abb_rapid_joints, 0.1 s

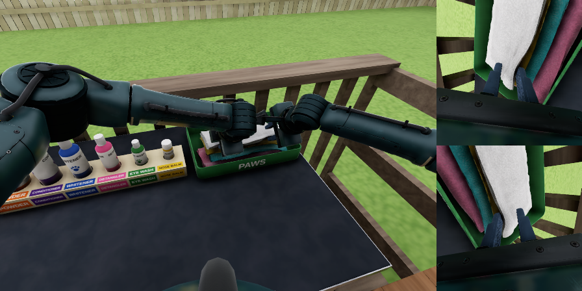R joints 74 41 -83 93 49 -57 -44, 622 -162 82, 63 15 -76, 73 20 65, 26. L joints 94 2 -111 78 57 -75 12, 586 -10 83, 62 17 -77, -74 -20 -64, 26. Torso joints 351. Base. Head 0 42. Camera 113 0 486, 74 0 -67, 0 -100 0
T_ROB_R: MoveAbsJ [73.9,40.5,-82.8,92.6,48.8,-56.9,-43.6], vmax, fine, tool0;
T_ROB_R: g_MoveTo 26.3;
T_ROB_L: MoveAbsJ [93.9,2.3,-110.9,78.4,57.0,-74.7,11.7], vmax, fine, tool0;
T_ROB_L: g_MoveTo 26.0;
Set_torso [351.0];
Set_base [0.0,0.0,0.0];
Set_head [-0.1,41.9];

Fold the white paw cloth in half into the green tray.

T_ROB_R: MoveAbsJ [74.3,41.1,-82.6,93.6,49.5,-57.7,-43.6], vmax, fine, tool0;
T_ROB_L: MoveAbsJ [94.4,2.4,-110.6,79.3,57.3,-75.4,12.0], vmax, fine, tool0;
Set_base [0.0,0.1,0.0];
Set_head [-0.2,42.0];
